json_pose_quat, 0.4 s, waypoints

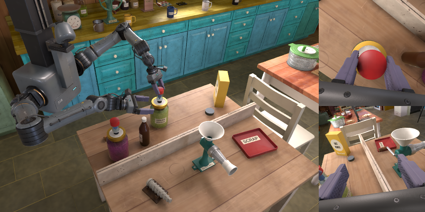R 611 4 385, 78 57 -26, 59 -81 0, 94. L 575 272 290, 42 -9 -91, -20 -98 0, 49. Base. Camera 983 -871 1180, -26 72 -64, 94 35 2
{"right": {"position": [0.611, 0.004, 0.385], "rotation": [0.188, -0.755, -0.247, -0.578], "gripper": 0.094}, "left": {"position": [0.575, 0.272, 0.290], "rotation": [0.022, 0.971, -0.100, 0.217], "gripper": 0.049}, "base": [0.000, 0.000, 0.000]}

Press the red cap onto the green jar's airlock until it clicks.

{"left": {"position": [0.571, 0.274, 0.269], "rotation": [0.020, 0.973, -0.101, 0.205], "gripper": 0.039}}
